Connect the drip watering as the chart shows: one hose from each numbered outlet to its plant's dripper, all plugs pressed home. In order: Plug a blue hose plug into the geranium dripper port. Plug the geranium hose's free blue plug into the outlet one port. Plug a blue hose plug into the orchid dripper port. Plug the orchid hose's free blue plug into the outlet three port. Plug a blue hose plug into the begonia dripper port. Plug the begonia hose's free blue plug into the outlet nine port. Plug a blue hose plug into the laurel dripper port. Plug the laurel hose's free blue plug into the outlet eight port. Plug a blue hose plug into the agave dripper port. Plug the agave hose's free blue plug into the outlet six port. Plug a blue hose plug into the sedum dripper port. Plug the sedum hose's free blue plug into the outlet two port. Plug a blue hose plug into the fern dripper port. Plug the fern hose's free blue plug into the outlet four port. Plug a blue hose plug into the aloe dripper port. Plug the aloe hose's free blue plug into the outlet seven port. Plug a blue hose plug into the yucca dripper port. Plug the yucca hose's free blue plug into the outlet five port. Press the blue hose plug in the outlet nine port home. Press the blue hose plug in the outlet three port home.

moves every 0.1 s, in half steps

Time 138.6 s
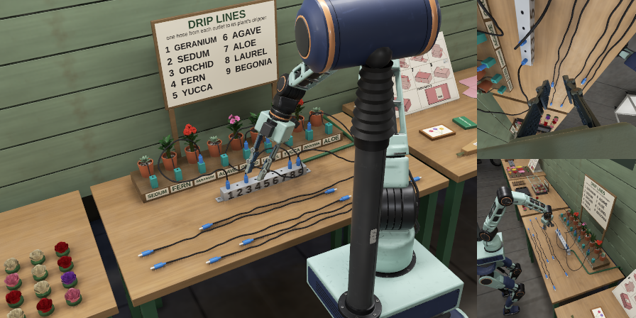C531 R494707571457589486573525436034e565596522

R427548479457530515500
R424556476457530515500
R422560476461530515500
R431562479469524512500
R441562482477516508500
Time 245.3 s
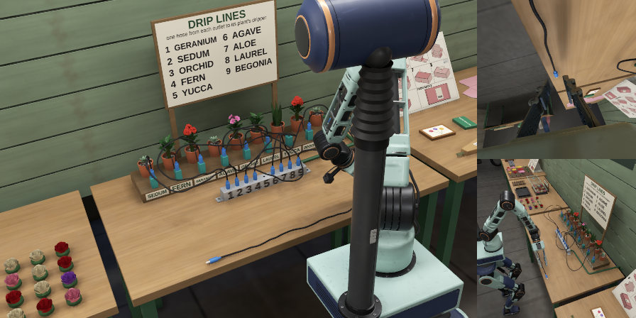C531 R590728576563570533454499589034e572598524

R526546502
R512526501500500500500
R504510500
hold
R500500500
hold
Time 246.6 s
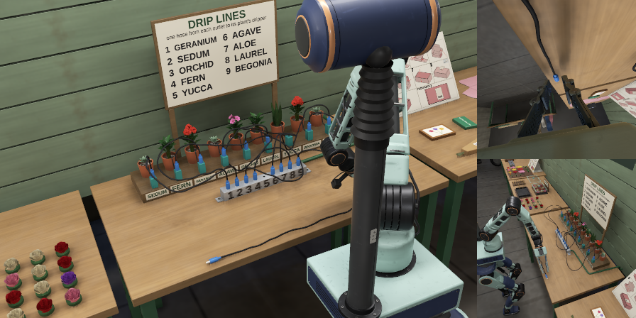C531 R598735580565570530458499591023e575605533

R525518512500500500500
R518520507e517518513
R508518503
R502512502
R500506500
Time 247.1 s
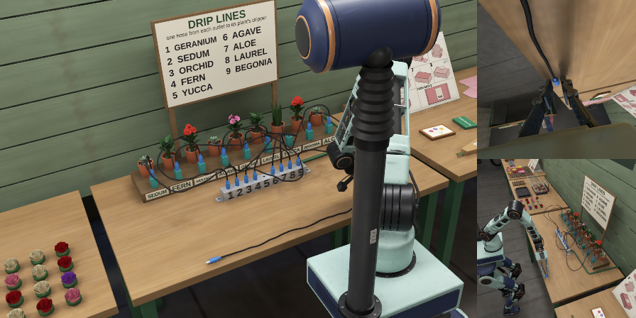C531 R602740582565570530458499591021e578609536

hold
R500502500500500500478
hold
hold
hold
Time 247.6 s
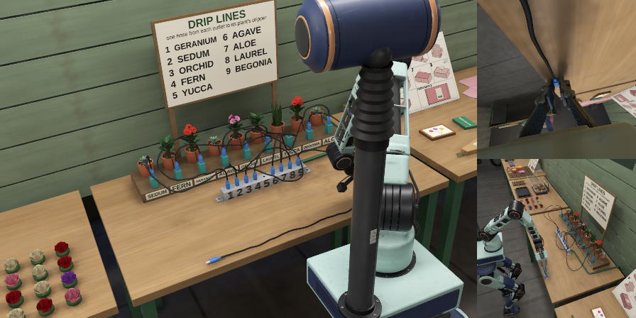C531 R602740582565570530458499591013e578610537

hold
hold
hold
hold
R500476498
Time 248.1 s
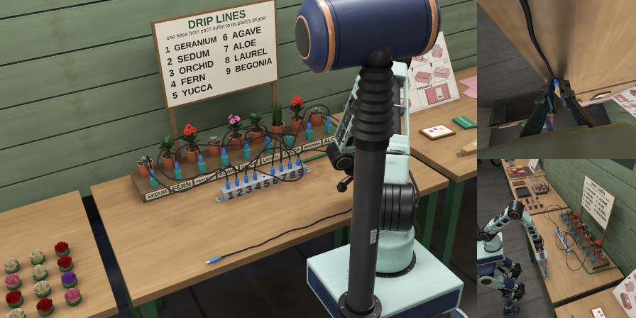C531 R602740582565570530458499591012e578610537

R500450496
R498428500500502506500
R493416512499506512500
R482408533500510522500
R470408554500514532500
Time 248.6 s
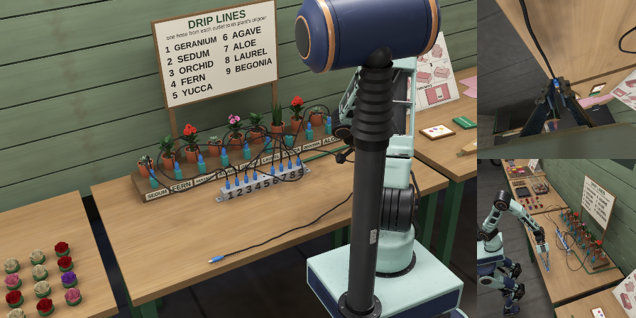C531 R599718586557577527464494593012e577595519

R463416569499516538500e523478456
R456424579501518542500e533496482
R454436581501518544500
R450444583500520548500
R448458582500520550500
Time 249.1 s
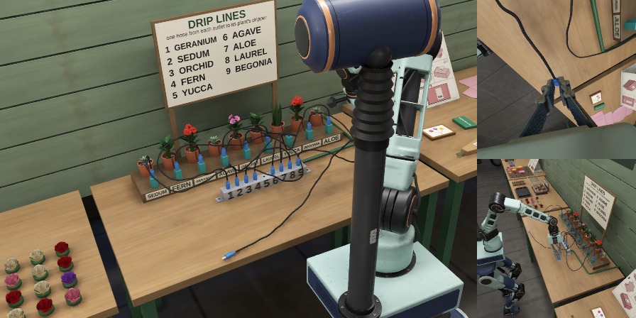C531 R587699607525595519486484598012e585594515

R448468582500520550500
R446476582502520550500
R442482582502522550500
R436490580500522550500
R434498575500522550500e536570553
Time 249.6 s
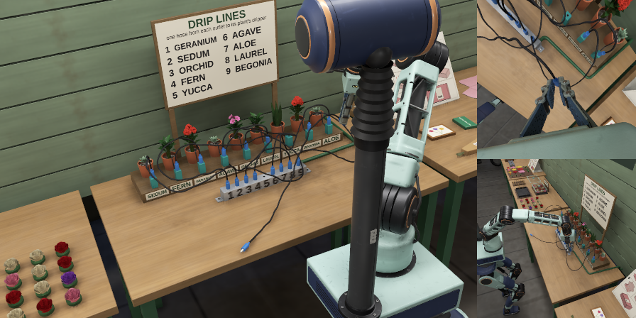C531 R571694629483597518514484598012e595608529

R428502575502522550500
R426506573502522550500
R419512570501520546500
R415520566501520544500
R409530564501518540500
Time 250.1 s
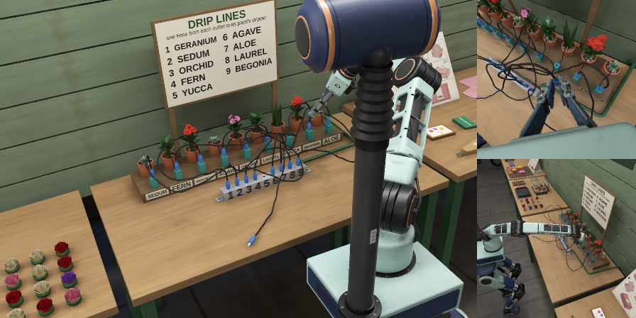C531 R549697648447581525537495593012e599628543

R412538558502516534500
R419552544500510522500
R438560526501506510500
R459560511
R478552500
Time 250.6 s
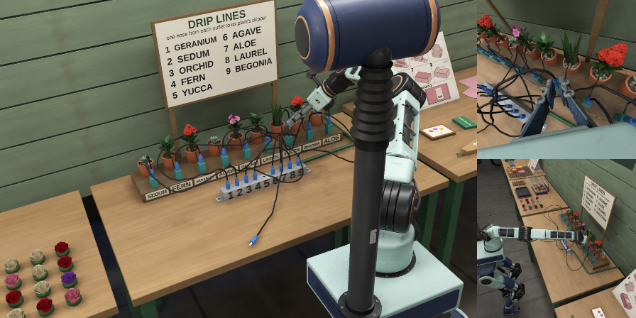C531 R532711657438572529543501590012e594643552

R492530497
R498512496500500500500
hold
hold
hold
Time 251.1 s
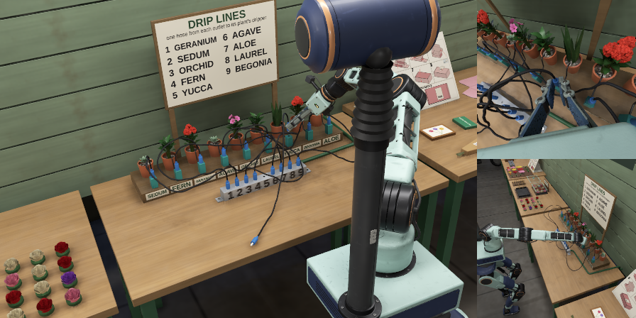C531 R532714656438572530543501590012e595644552

hold
hold
hold
hold
hold
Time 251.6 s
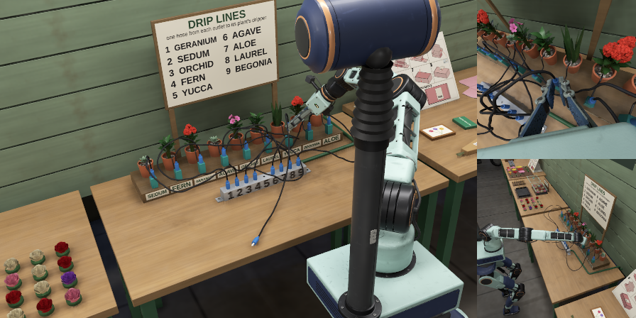C531 R532714656438572530543501590012e594644552

hold
hold
hold
hold
hold
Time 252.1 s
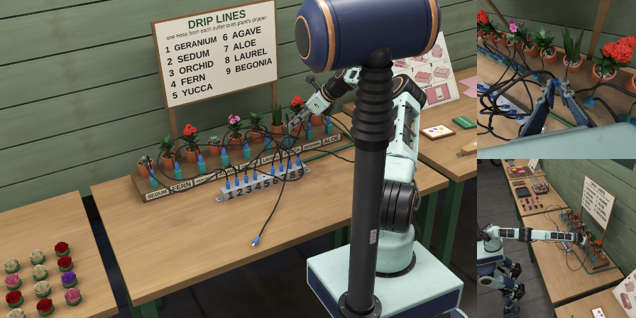C531 R532714656438572530543501590012e594644552

hold
hold
hold
hold
hold
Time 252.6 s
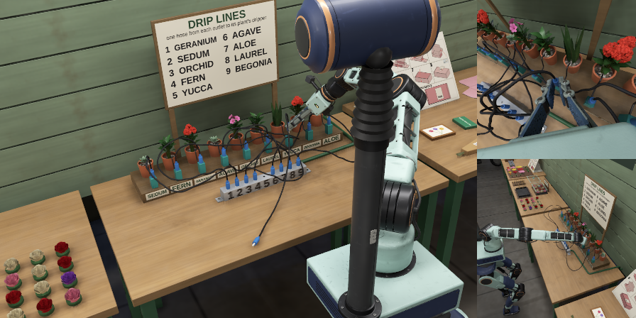C531 R532714656438572530543501590012e594644552

hold
hold
hold
R500508502
R500516502
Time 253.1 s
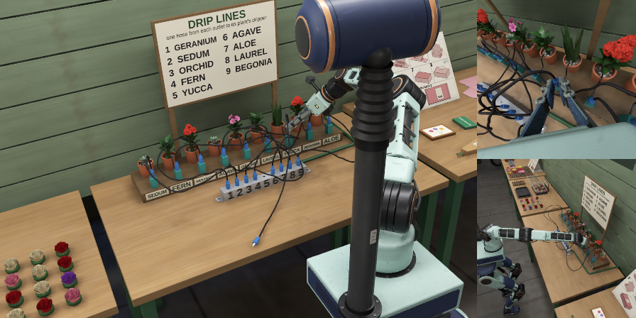C531 R532715656438572529543501590012e594645552

R500518502
R500516500
R500518498
R502522496
R502528496498500496500
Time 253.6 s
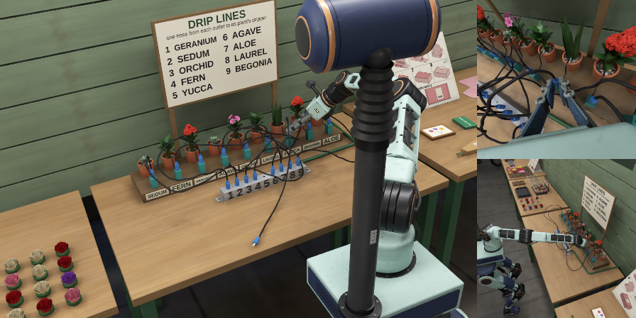C531 R532718656437572530543500590012e595647553

R502534496496500494500
R502536496
R502540496494500494500
R500534496
R500530498
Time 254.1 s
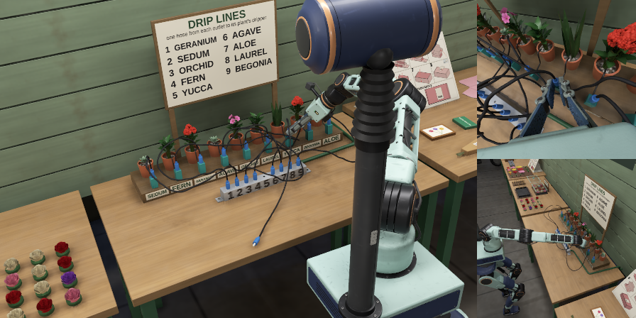C531 R532720656438572531544499590012e595647553

R500518500496498498500
R500504502498498502500
R500502502
hold
hold
